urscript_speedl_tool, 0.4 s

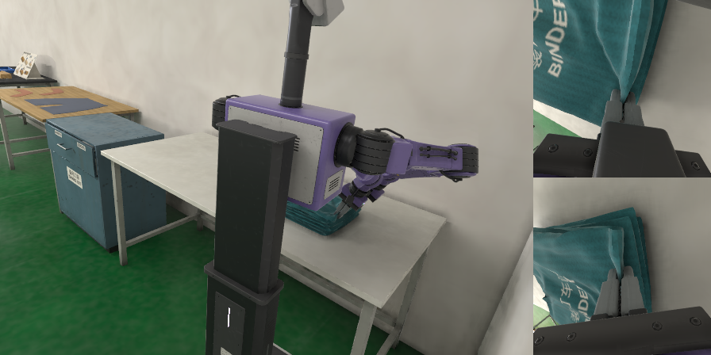R 428 610 1279, -38 87 33, 66 50 -55, 7. L 337 610 1172, -31 91 26, 70 41 -59, 7. Base. Camera 696, 3 38 92, 100 -9 0

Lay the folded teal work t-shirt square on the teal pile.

speedl(in_tool([-0.001, 0.001, 0.000, 0.00, -0.01, -0.02]), a=5) # right
rq_move(228) # right
speedl(in_tool([0.000, 0.000, 0.000, 0.01, -0.01, -0.02]), a=5) # left
rq_move(228) # left
set_base([0.000, 0.000, 0.000])
